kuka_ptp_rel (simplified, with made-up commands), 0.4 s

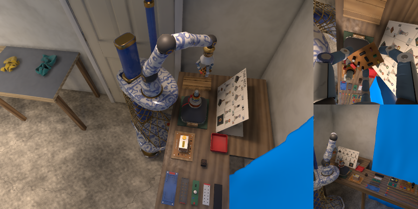R joints -1 23 71 114 -25 60 62, 253 333 324, 1 1 -100, 93 36 1, 67, tips 0 -40 147, 36 21 147, -37 21 147. Torso joints 589. Base. Camera 786 -460 1366, -45 30 -84, 65 75 -8

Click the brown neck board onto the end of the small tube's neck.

PTP_REL {A1 40.74, A2 -20.46, A3 17.47, A4 10.25, A5 22.16, A6 -4.90, A7 -12.90}
GRIP(64.6)
